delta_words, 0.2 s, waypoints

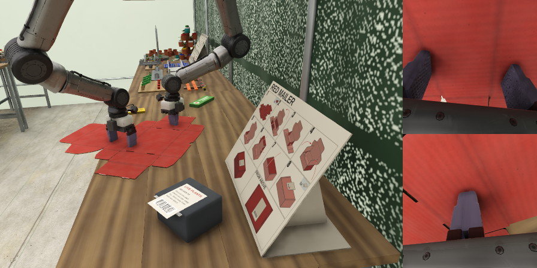R -140 462 1244, -1 100 -1, 61 1 79, 0. L -324 462 1061, 0 100 0, 84 0 -54, 94. Base. Camera 1277, -2 39 92, 100 4 0

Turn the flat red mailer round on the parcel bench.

R right 4 down 4 near 2 tipaway 0 L right 1 down 4 tipaway 0 close 1 B500500500
